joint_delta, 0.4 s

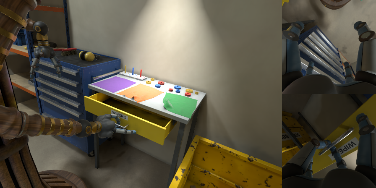R joints 7 -41 2 99 -12 7 12, 398 -294 749, 90 -12 -42, 42 -5 91, 0, tips 0 -5 176, 116 0 177, 0 8 174, -116 0 177. L joints 75 74 -122 131 56 -78 64, 429 300 950, 0 0 -100, -100 0 0, 195, tips 0 110 179, 110 0 179, 0 -110 179, -110 0 179. Torso joints 508. Base. Camera -327 -731 1342, 84 35 -41, 42 -90 8

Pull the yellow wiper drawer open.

R511451499506501544494500t500519486i501500500m500475481r500500500 B500500500
